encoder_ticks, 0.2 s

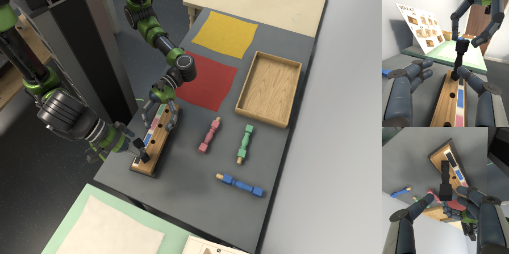R joints 3 -6 141 21 -91 -166, 425 -143 175, 2 42 -91, -100 0 -3, 43, tips 0 -31 145, 12 29 147, -12 30 146. L joints -11 -21 116 81 -80 11, 406 -41 131, 63 -76 -16, -77 -64 -2, 47, tips 0 32 145, 12 -32 146, -12 -32 146. Torso joints 617. Base. Camera 759 -243 841, -34 34 -88, 71 71 0
2087,1981,3647,2290,1012,163,43,0,-31,145,12,29,147,-12,30,146,1921,1807,3368,2974,1134,2174,47,0,32,145,12,-32,146,-12,-32,146,617,0,0,2048

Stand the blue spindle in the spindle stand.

2119,2043,3641,2327,945,168,43,0,-31,145,12,30,147,-12,30,146,1941,1900,3329,2925,1097,2375,36,0,24,143,12,-25,145,-12,-25,145,617,0,0,2048
